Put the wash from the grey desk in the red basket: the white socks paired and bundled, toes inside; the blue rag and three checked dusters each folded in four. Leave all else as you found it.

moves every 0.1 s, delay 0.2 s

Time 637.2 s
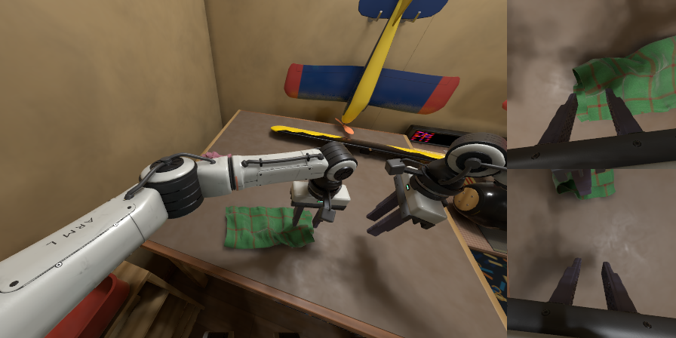C545 R582612305486599503542503591037e635538242 L539628313499600505400499509050e466558294 E500545

L500510501
L499504500500500500490
hold
L498504500500500501490
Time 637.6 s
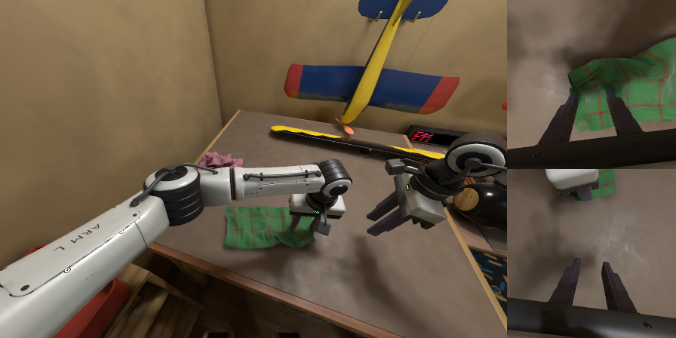C545 R582612305486599503542503591037e635538242 L539633313500600507400499509050e466560294 E500545

L497504500
L496504500500500500490
L496504500500500500490
L496504501500500501490
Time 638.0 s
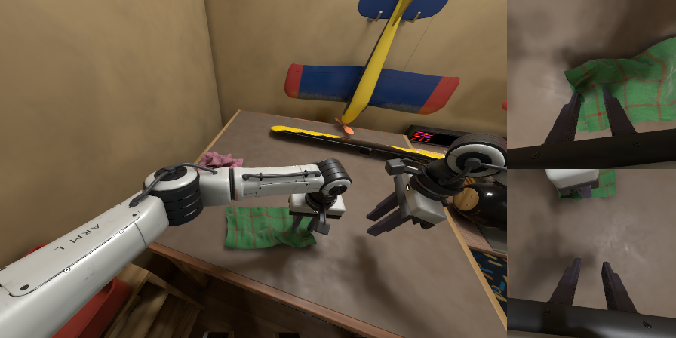C545 R582612305486599503542503591037e635538242 L539633313500600507400500509040e465560294 E500545

hold
L498504501500500501490
L497504501500500500490
L498504500500500500490
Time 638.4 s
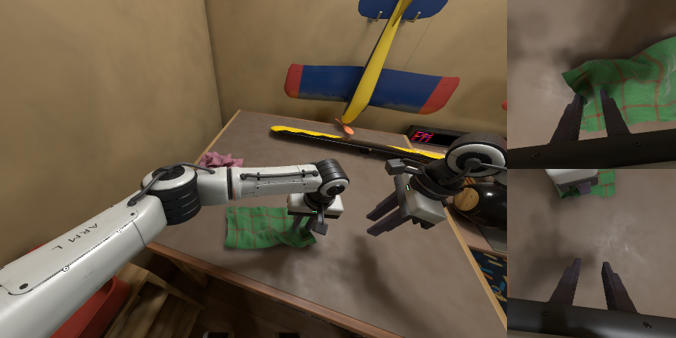C545 R582612305486599503542503591037e635538242 L538633314500600507400499509021e465560294 E500545

L498504500500499501490
L499504500500500501494
L499504500500500500494
hold
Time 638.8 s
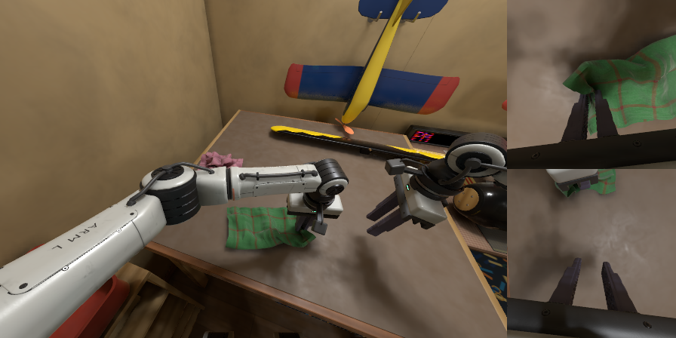C545 R582612305486599503542503591037e635538242 L538633313500600507400499509005e465560294 E500545

hold
L497493500
L495481501
L494471501500500498500
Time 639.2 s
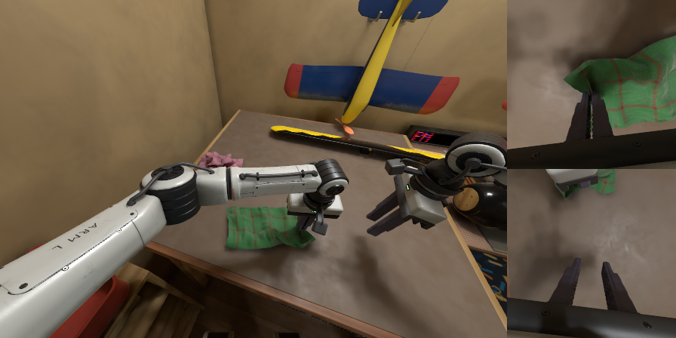C545 R582612305486599503542503591037e635538242 L538632313500600507400499509003e464560295 E500545

L493469500499500496500e483486509
L489469501499501494500
L487470501499501491500
L487474501499501490500
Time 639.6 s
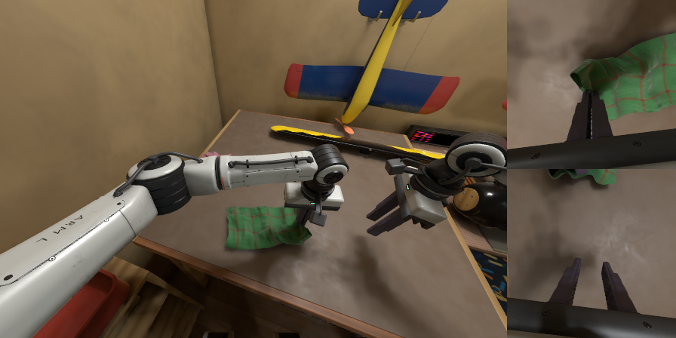C545 R582612305486599503542503591037e635538242 L534618314506600507401505509003e456554298 E500545

L490480501499501492500
L494489500499500496500
hold
hold
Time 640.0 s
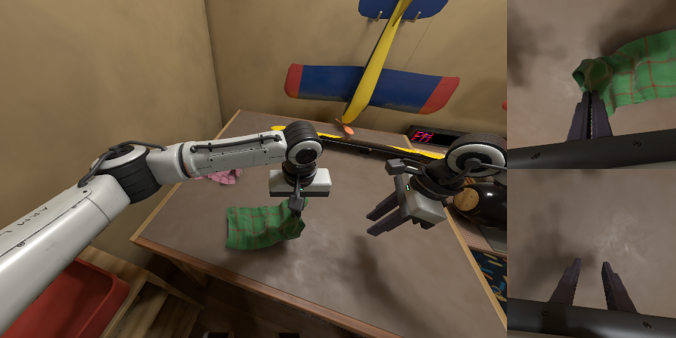C545 R582612305486599503542503591037e635538242 L530610314517598506402517510003e444554300 E500545

L501500500
hold
hold
hold
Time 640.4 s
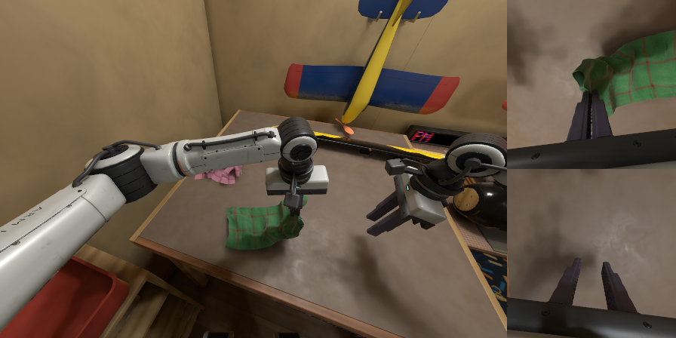C545 R582612305486599503542503591037e635538242 L530609314517598505402517510003e444554300 E500545

hold
L493489501501500498500
L485477501502501497500
L479468501502501496500
L476462502502501495500
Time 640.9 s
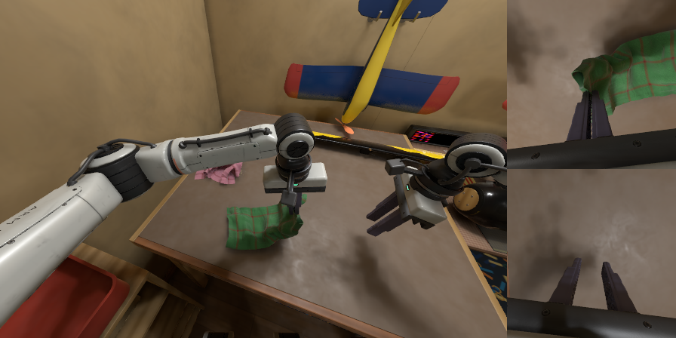C545 R582612305486599503542503591037e635538242 L526604314520598507402519511003e440552301 E500545

L474458502502501495500
L473458501502500496500
L474460500502499497500
L475463499502499497500
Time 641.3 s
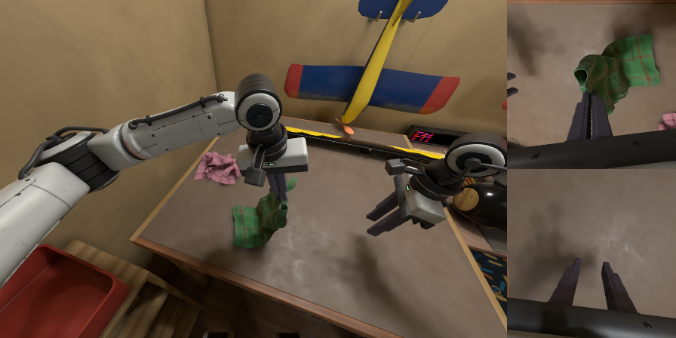C545 R582612305486599503542503591037e635538242 L514584315528595511404526512003e426546301 E500545

L475464499502498497500
L475464499502496497500
L475464498502495498500e478481494
L475465496502494498500
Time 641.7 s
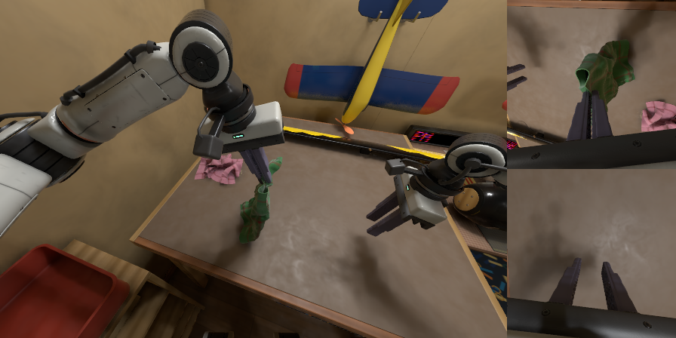C545 R582612305486599503542503591037e635538242 L502568315532593516405531509003e416540299 E500545

L474467495501493498500
L473468493500492498500e474476487
L473469489499489497500e473473484
L474473486499487497500
